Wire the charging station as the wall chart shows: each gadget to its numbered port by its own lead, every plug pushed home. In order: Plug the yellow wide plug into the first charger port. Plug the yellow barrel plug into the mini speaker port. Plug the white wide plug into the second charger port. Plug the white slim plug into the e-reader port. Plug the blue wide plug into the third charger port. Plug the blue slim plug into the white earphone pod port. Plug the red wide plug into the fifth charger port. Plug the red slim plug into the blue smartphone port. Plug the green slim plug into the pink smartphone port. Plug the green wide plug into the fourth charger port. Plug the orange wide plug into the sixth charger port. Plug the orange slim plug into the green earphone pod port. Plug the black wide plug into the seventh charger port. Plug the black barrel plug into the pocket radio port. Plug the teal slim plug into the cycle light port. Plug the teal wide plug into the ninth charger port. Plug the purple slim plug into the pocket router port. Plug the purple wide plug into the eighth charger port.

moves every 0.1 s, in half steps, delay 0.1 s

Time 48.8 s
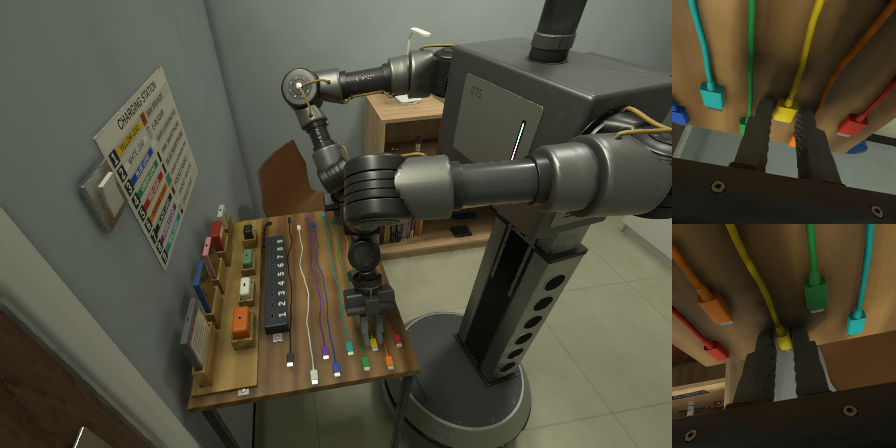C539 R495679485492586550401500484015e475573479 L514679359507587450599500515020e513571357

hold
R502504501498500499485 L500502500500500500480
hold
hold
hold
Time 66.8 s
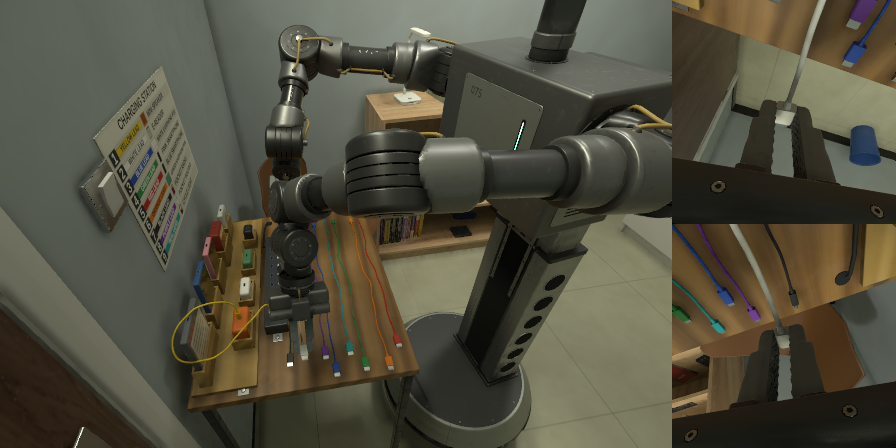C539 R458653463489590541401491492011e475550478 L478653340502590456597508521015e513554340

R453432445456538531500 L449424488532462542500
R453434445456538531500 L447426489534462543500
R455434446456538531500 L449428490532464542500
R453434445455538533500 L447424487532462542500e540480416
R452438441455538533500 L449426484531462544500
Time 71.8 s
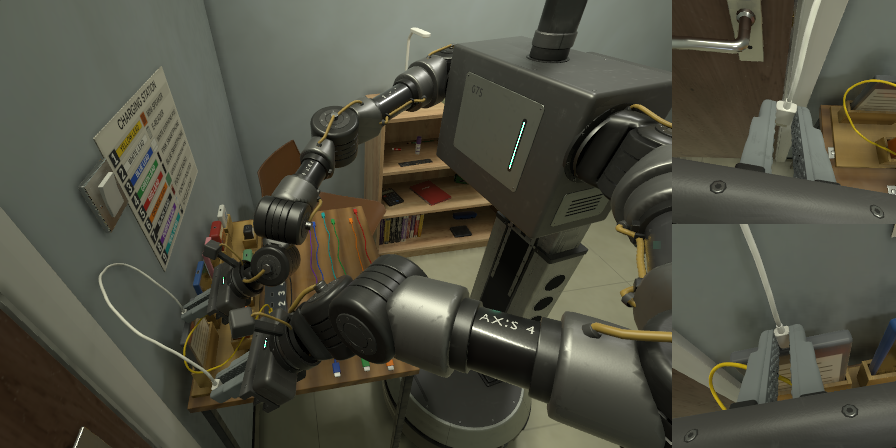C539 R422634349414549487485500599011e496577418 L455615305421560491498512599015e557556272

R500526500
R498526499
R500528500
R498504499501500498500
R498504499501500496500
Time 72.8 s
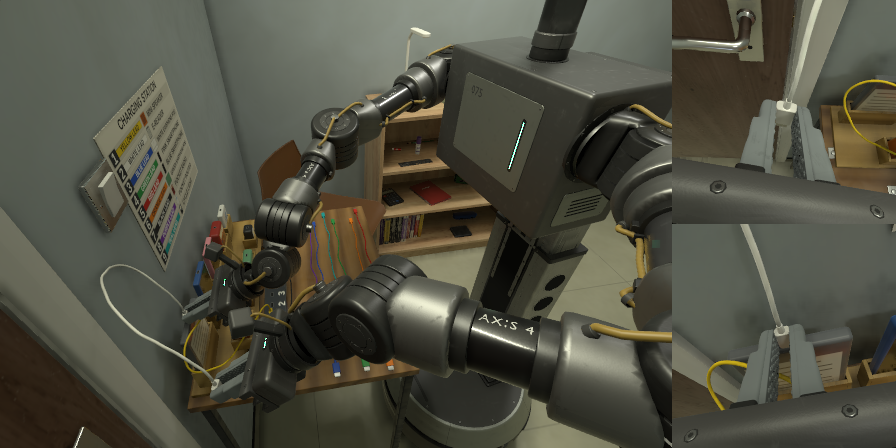C539 R422635349413548487485500599011e496578418 L455615305421560491498512599015e557556272

hold
R500502500500500500500
hold
hold
hold
R500500500
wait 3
R500500500500500500510
R500500500500500500507
hold
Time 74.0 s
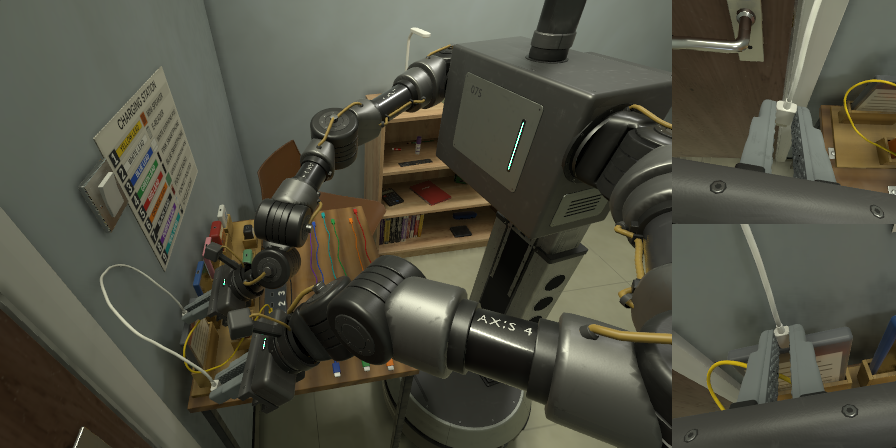C539 R422635349413548487485500599011e496578418 L454615304421560491498512599015e557556272

hold
R502498501
R518486503499500496500
R533474509502498494500
R537468523516488496500
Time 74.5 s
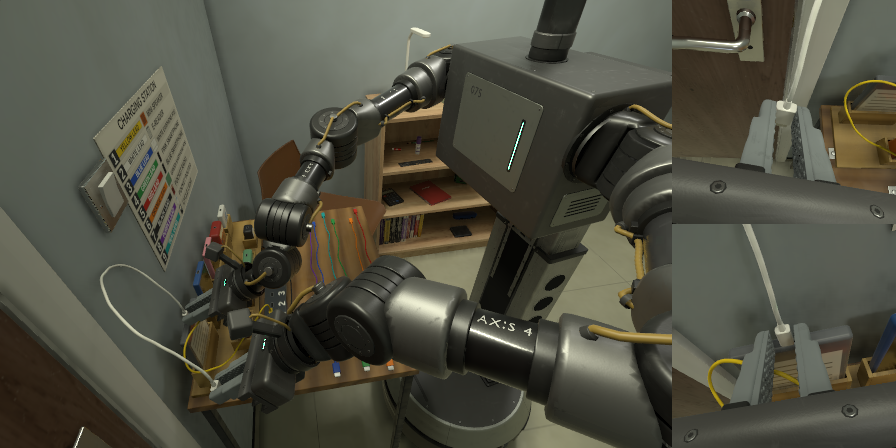C539 R423634349414549487485500599018e495577419 L454615304421560491498512599015e557556272

R532474536532480496500 L503504503
R519484545543472493500 L512520510502502501500
R509496548550468491500 L524542519506504500500
R505502555553466490500 L538568527511506499500
R506504560553466490500 L545584540513508499500
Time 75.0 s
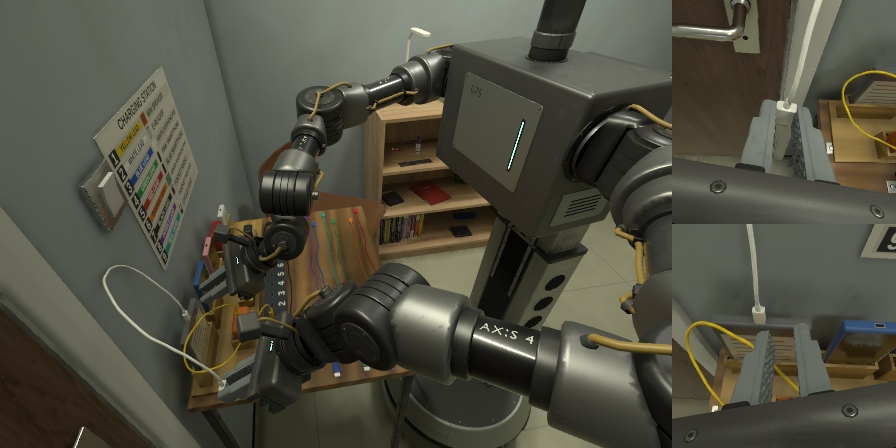C539 R430629358419557486466474590018e488568428 L457619306421560493499510600015e558559271

R505504570553466488500 L545586556512508501500
R507504579554468486500 L537578575510506501500e491552510
R509506588554468484500 L524564594506504500500
R510510592552468483500 L510548605
R511512601551468481500e487450540 L504540613
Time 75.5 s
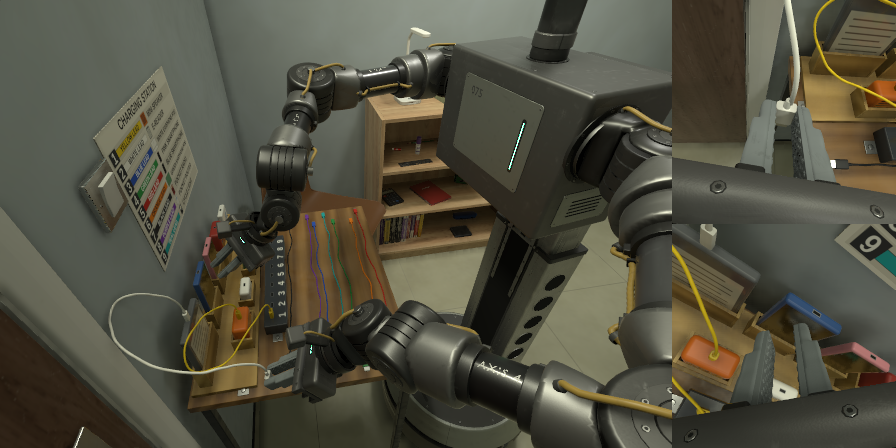C539 R431630374428569492441446560018e483559438 L466638320421561503504501600015e558572271

R516512608552470479500e494434536 L501536615
R520512616552472477500e495446534 L502534613
R524514617548474476500e495454540 L502534611
R525518619544474475500e495460540 L499536614
R527520620542476474500 L498536613499498502500
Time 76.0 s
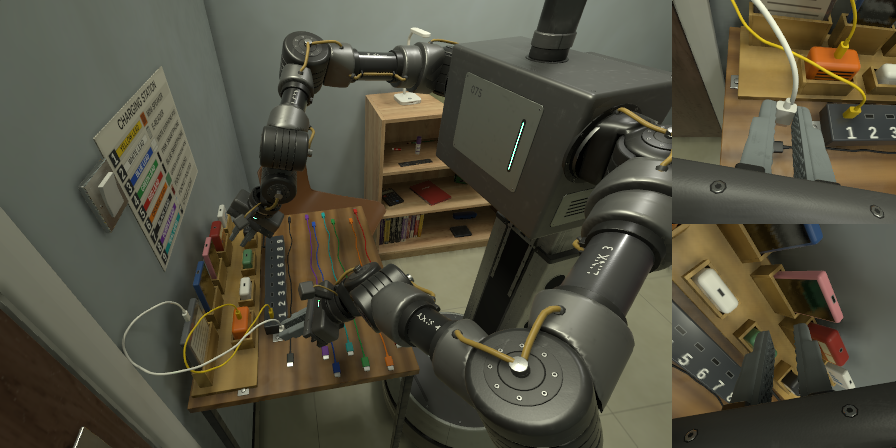C539 R436634404442581510419442510018e480547448 L467650351421561503504500600015e541583287

R531524619541478472500 L488536611501494504500
R534526615537480473500 L478538602500490508500
R539528613533482472500 L462538585499482512500
R542532611531484471500 L449536563500478515500
R545534606526484472500 L448526531500480515500
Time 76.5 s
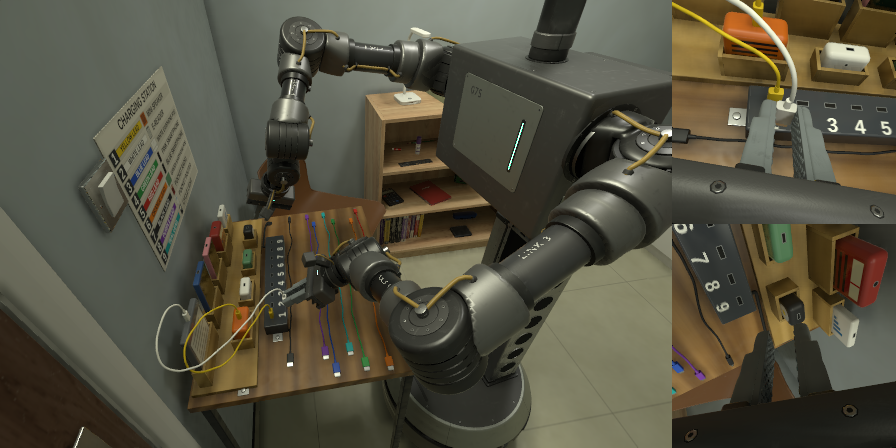C539 R444640434458586529410464476018e478543461 L462660378418557497497501600015e527597313

R548538605525486472500 L453516506499484512500
R550538595522488475500 L471506492498490508500
R551538585517490476500e495516540
R542530566512492480500
R530520548508494486500
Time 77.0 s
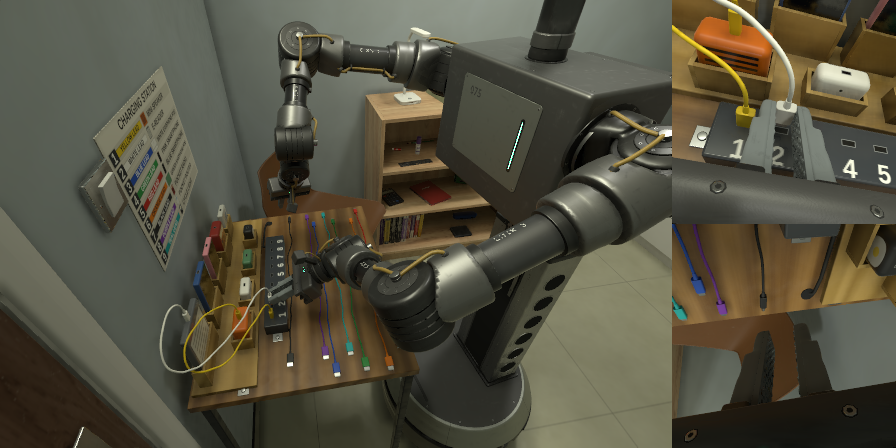C539 R456650459474587542409492459018e476547473 L453664382414550487485501599015e523599326

R516510525506498493500
hold
hold
hold
L500500500
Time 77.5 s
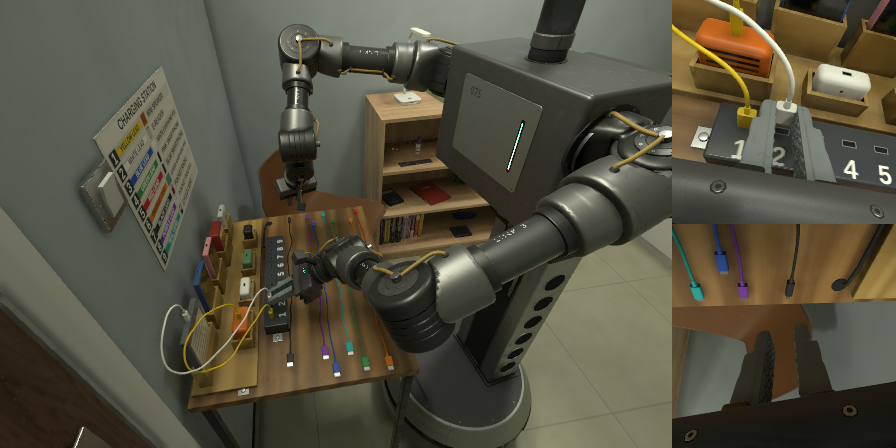C539 R460652466478587545410500457018e476549476 L453664382414550486485501599015e523599325

hold
hold
L499502502
L499506502
L501510504
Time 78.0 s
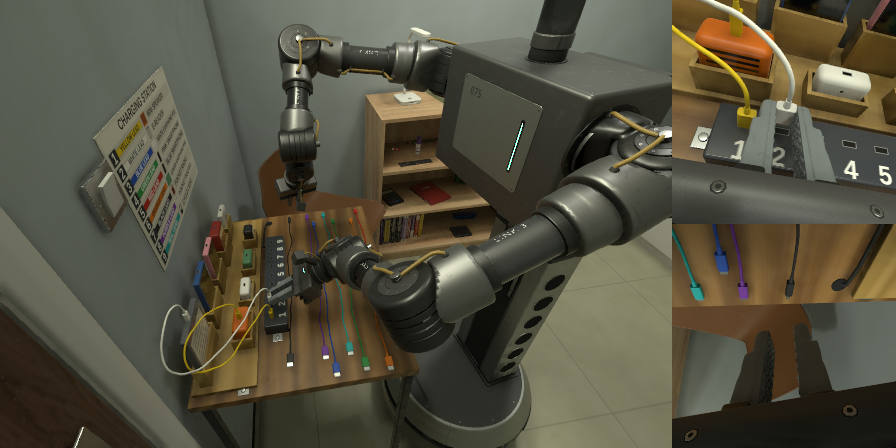C539 R460652466478587545410500457018e476549476 L453664382414550486485501599015e523599326

L500510506
L500510506
L499512502
L500512500
L500510500
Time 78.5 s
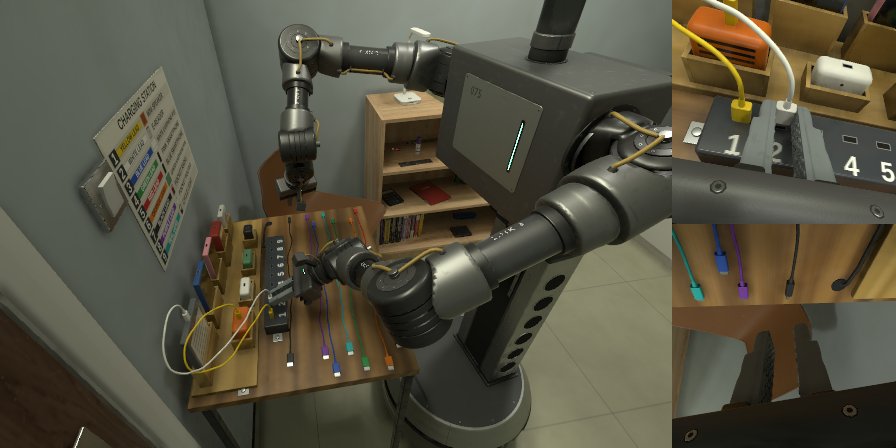C539 R460652466478587545410500457018e476549476 L453666383414550486485501599015e523600328

L500512500501500498500
L500516500
L500518500
L500520500
L500524500
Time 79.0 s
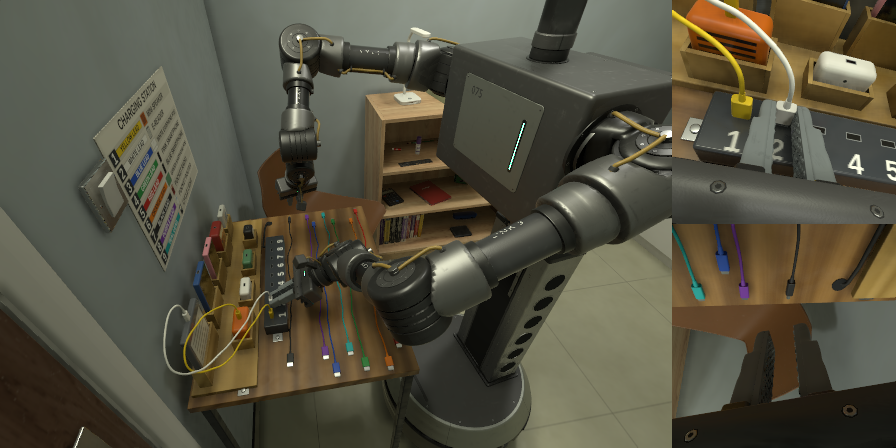C539 R460652466478586545410499457018e476549476 L453668383414549486484500599015e523600329

L500526500
L498502499501500498500
L500502500
hold
hold
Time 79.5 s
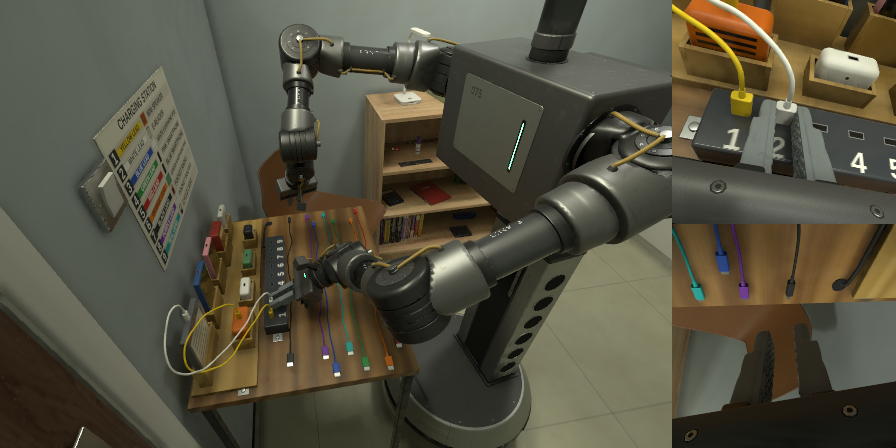C539 R460652466478587545410500457018e476549476 L453669383414549486484500599015e523601329

hold
hold
L500502500501502498510
L500502500501502498507
hold
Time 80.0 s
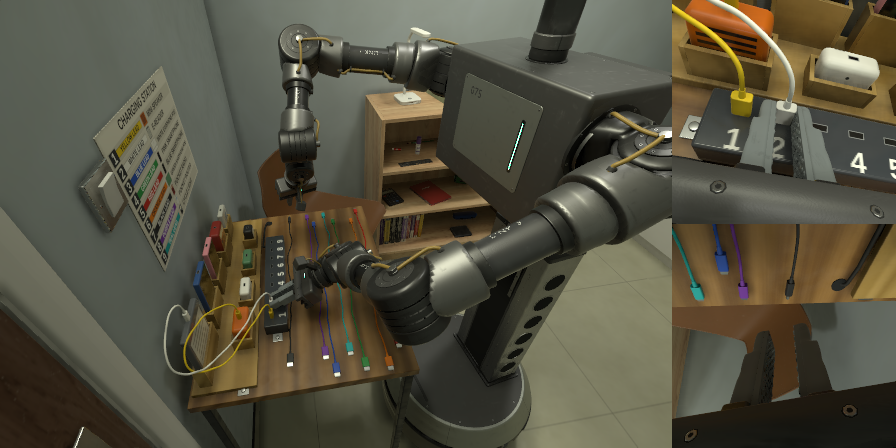C539 R460652466478587545410500457018e476549476 L453669383414549487484500599015e523600329

hold
L502498501
L516488502500510492500
L532476505502522486500
L550462508501528482500
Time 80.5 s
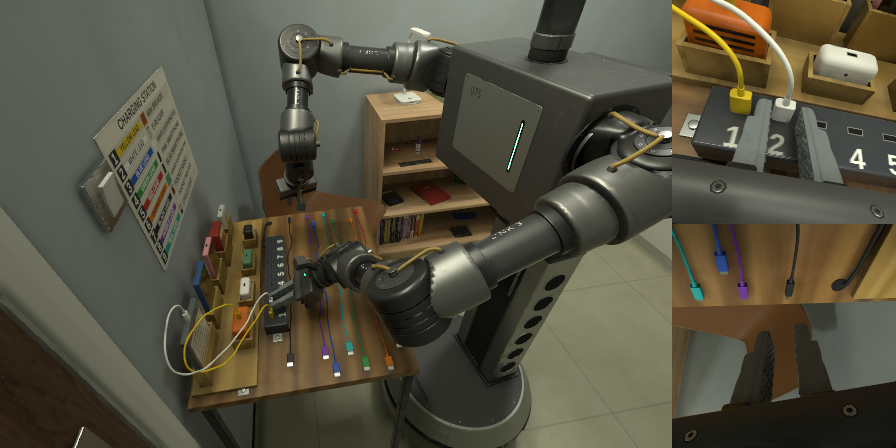C539 R460652466478587545410500457018e476549476 L453669383415550488486500599022e523600327

L564452509497530481500
L565460514487538478500
L557474518476546475500
L553484517468550472500
L553488513467552470500e478454513
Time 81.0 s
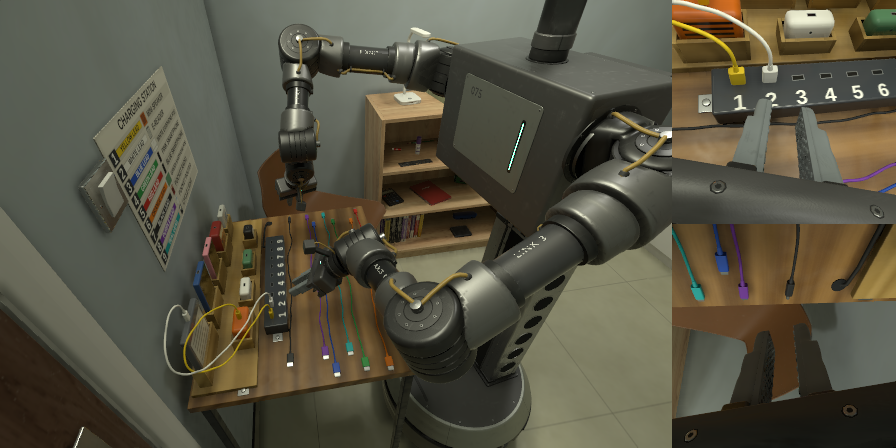C539 R460652466478586545410500457018e476549476 L468659386426567509519508598022e527597314

L555490503467550468500e473440513
L557490491465548468500
L558490479465548468500
L559490467464546465500e476414512
L558490454463544463500e474388518
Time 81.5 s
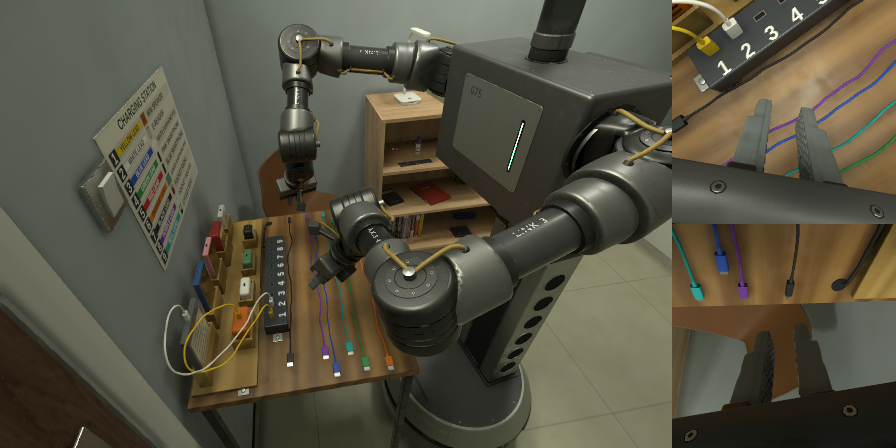C539 R460652466478587545410500457018e476549476 L483657386452587514563523574022e522584316

L556490441461542462500e477378529
L553492430459540460500e484392535
R502502501 L546494417459538460500e490416535
R515508504500510500500 L536496406457534459500e491434541
R534520512500522500500 L524502399453528460500e488452559
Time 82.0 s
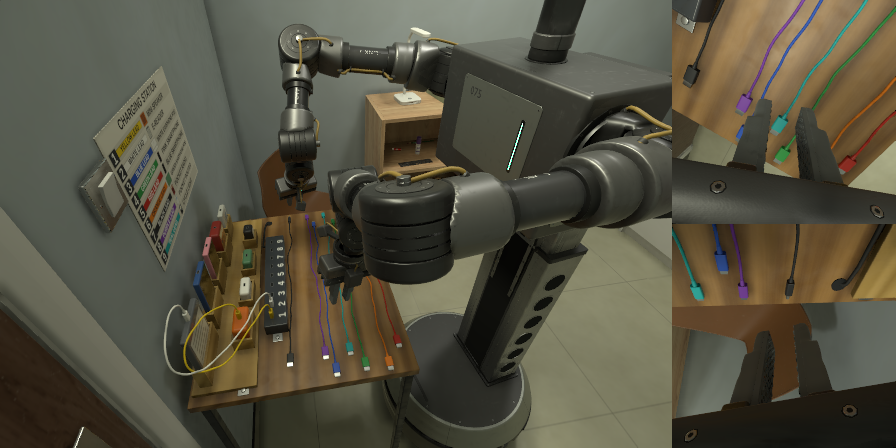C539 R460652466478587545410500457018e476549476 L496654370485599493591516538022e517558323

R551534516500532500500 L497514398450524463500e482484580
R561550521500538500500 L473528403448518471500e480514602
R550566516500530500500 L465552432459512482500
R526574509500518500500 L470570465475506493500
R510564503 L483572485
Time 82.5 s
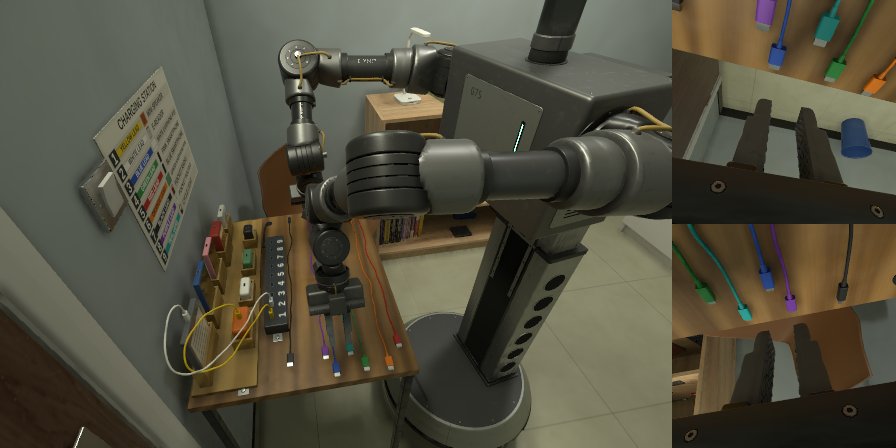C539 R472663470490587549402499482018e475559476 L495661347508589455599500517022e513557342

R504548499 L493562494496502501500
R502526499 L498536499
L499512502
L499500502
hold
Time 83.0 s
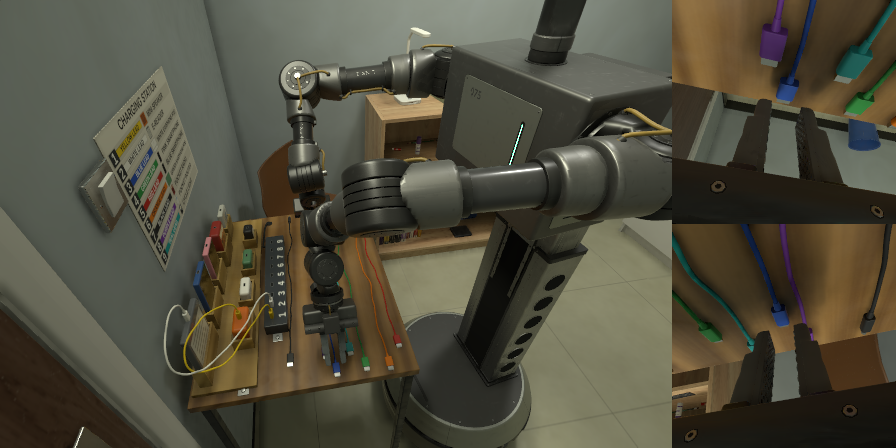C539 R473674470492586550401499485018e475568474 L493673345508587451599500515022e512568347

hold
hold
L501500498
L501500498
L501500498
hold
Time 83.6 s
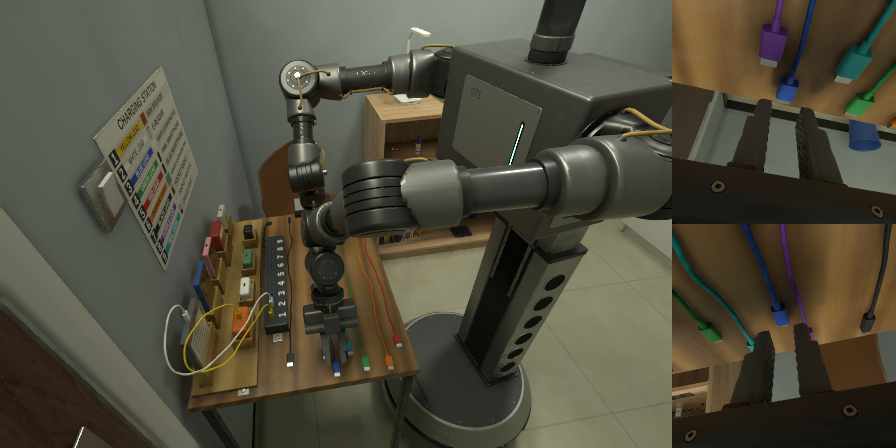C539 R473674470492587549401499485018e475568474 L493673345508587451599500515022e512568347

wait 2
R500512500 L500512500
R499524502500498500500 L498524499
R499526502 L500530500
R499520502 L500524500
R499510502 L500516500
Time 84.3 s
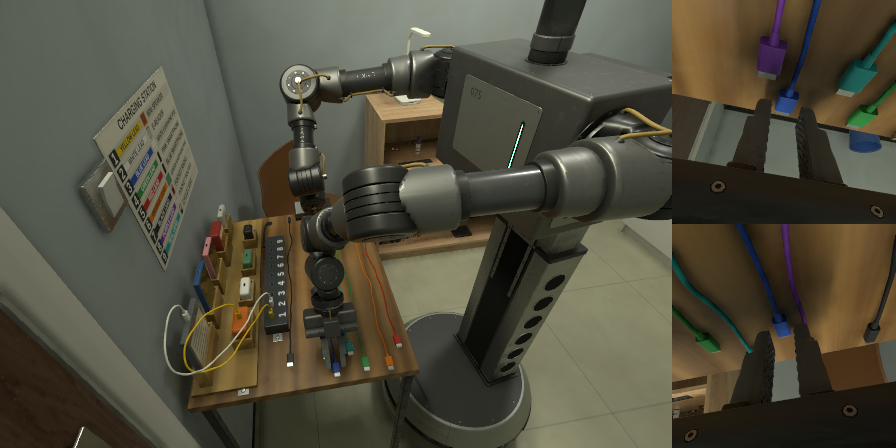C539 R473677470492587549401500484018e475571474 L493677344508587451599500515022e513572348

R504502501 L500510500
hold
R504500501
hold
R500502500
